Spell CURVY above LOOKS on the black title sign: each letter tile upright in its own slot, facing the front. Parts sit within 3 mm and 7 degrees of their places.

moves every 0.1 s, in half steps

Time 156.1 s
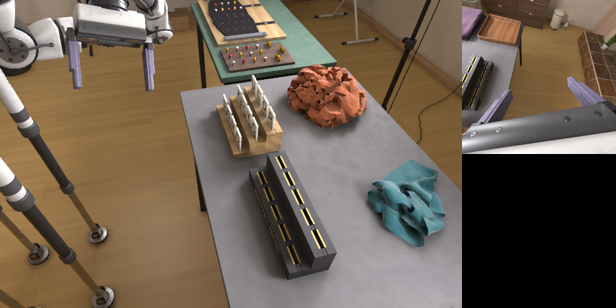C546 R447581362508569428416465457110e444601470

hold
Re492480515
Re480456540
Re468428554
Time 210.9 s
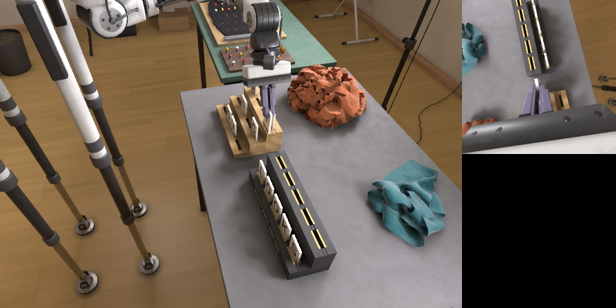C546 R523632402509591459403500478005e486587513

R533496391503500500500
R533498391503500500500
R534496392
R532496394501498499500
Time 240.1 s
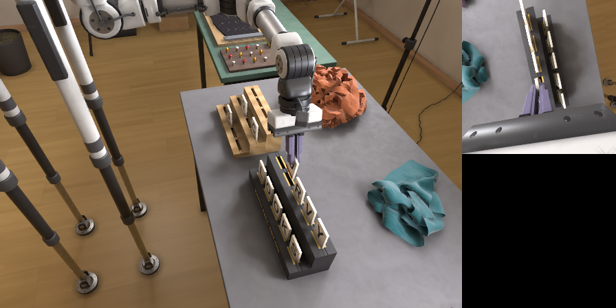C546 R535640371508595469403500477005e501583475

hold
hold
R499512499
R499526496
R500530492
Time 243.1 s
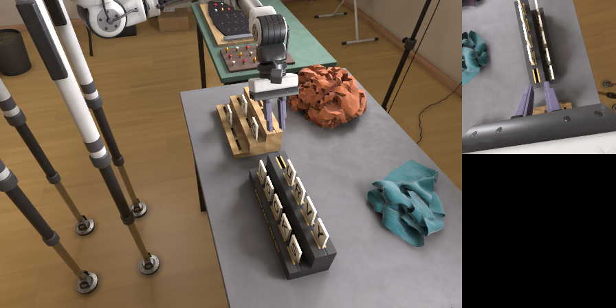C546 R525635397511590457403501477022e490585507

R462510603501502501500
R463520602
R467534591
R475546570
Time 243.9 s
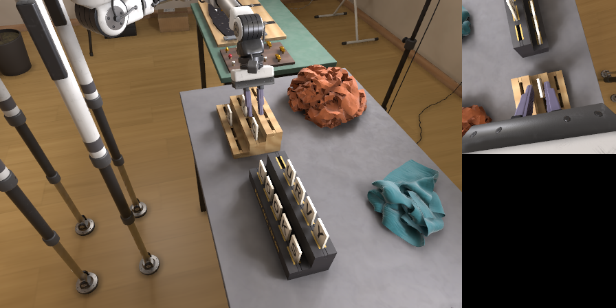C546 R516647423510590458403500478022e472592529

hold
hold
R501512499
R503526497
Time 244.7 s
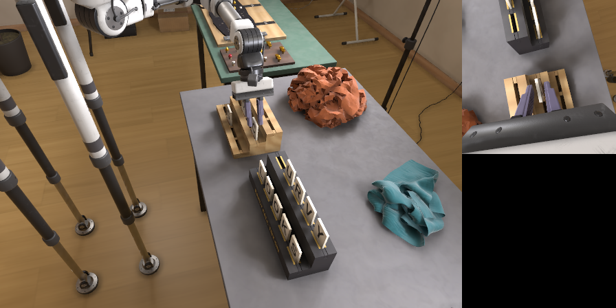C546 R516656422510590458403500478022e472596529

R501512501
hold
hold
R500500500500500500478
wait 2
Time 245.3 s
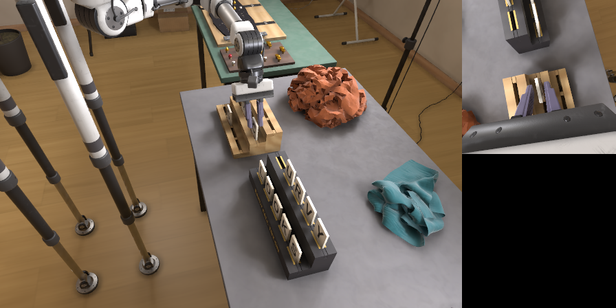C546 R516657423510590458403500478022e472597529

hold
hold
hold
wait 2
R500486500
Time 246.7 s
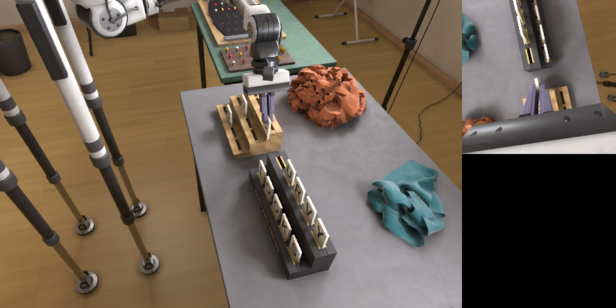C546 R524639405508593464403500478005e488584511

R539478407508498500500
R533494418508500500500
R528508433506500500500
R517522460503500500500
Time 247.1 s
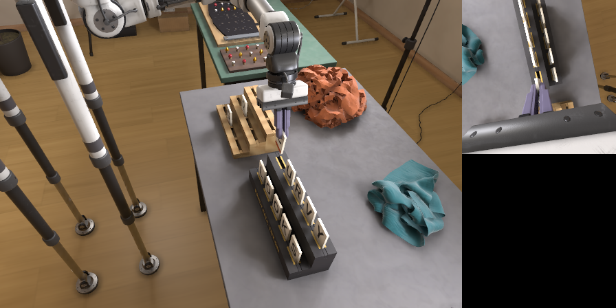C546 R530636389507595469403500478005e497581491

R508526482
R502518496
hold
R501500501
hold
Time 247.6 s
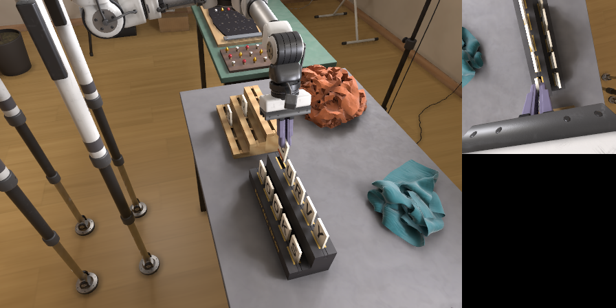C546 R531640386507595469403500477005e498582489

hold
R500512497
R500526494
R500530492
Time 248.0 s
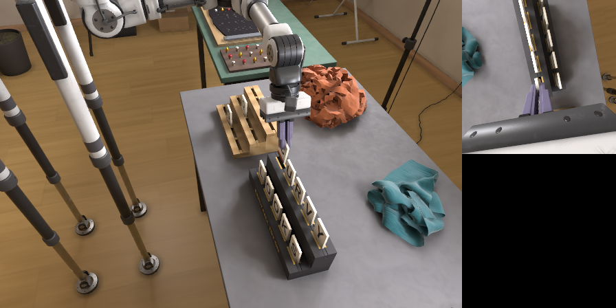C546 R531643385507595469403500477005e498584488

R500524492
R500516497496500498500
R500514503489500497500
R498516507483500497500
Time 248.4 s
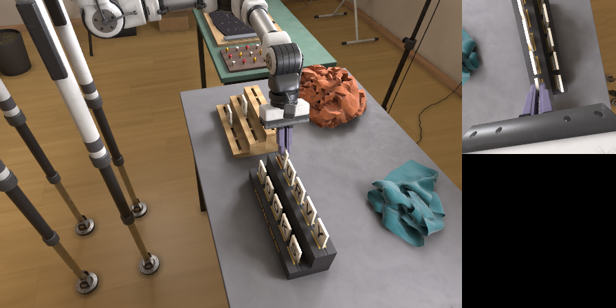C546 R532647385508594466403500477005e498586489

R497518508482500495500
R497512506487500498500
hold
R500502500
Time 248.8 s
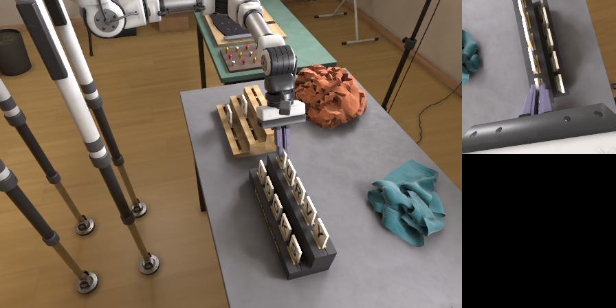C546 R531649386510590458403500477005e496591495

hold
hold
R500502500500500500512
hold
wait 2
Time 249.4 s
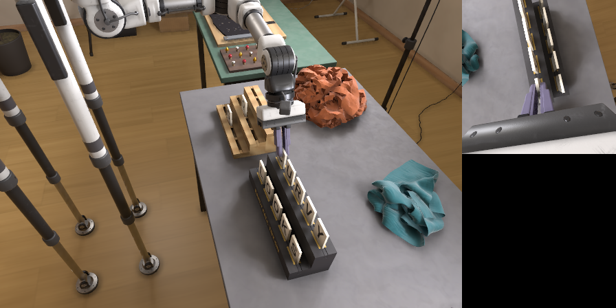C546 R531649386510590458403500477007e496591495

hold
hold
R500490500
R500478500
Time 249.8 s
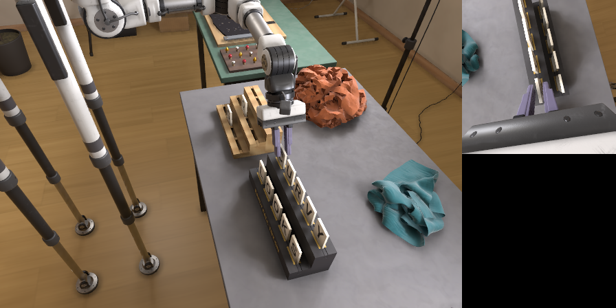C546 R531649386510590458403500477017e496591495

R500454500
R500430500
R490412498e499460499
R473406492e497458500
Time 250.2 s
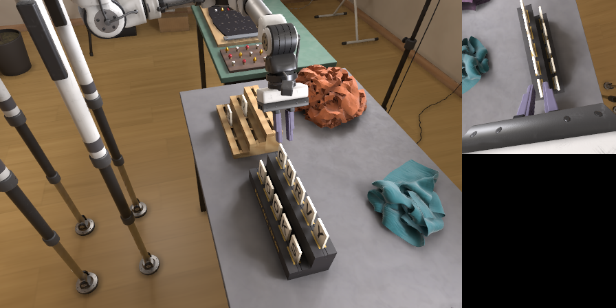C546 R531636386510590458403500477017e495585495

R450414487500500500540
R427430483500500500540
R417454481500500500540
R420472481500500500540
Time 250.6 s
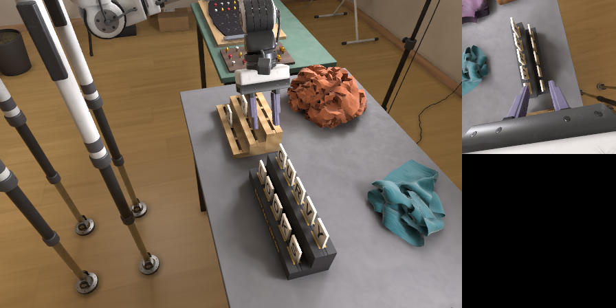C546 R516621382510590458403500477046e495576495

R434484485501500501540
R451490488501500501540
R472494493500502500540
R489498497500502500540
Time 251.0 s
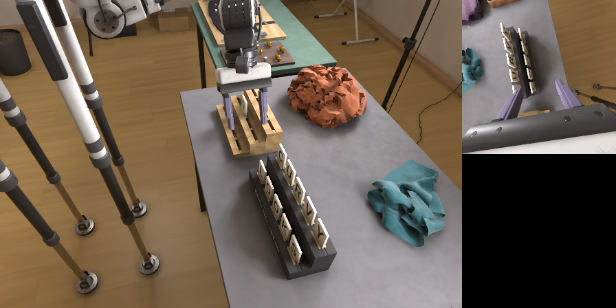C546 R507619380510590458403501478072e494572494

R497500500500500500540
R500500500500500500531
hold
hold
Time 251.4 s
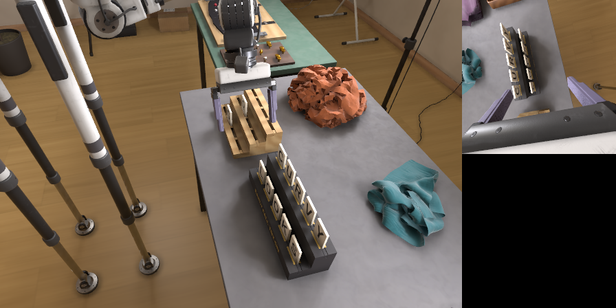C546 R507619380510590458403500478110e494572494

hold
hold
hold
hold
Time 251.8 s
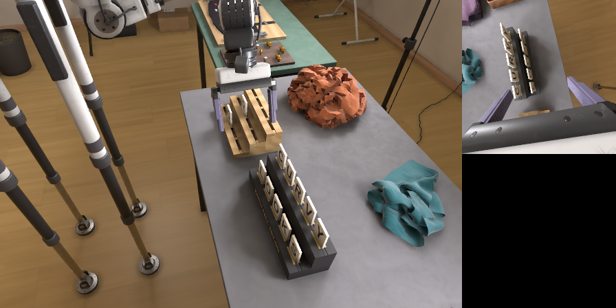C546 R507619380510590458403500478110e494572494

hold
hold
hold
hold
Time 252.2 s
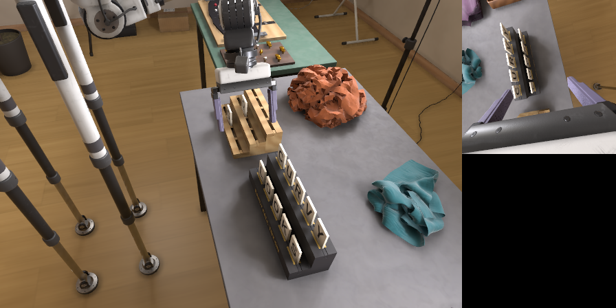C546 R507619380510590458403500478110e494572494

done
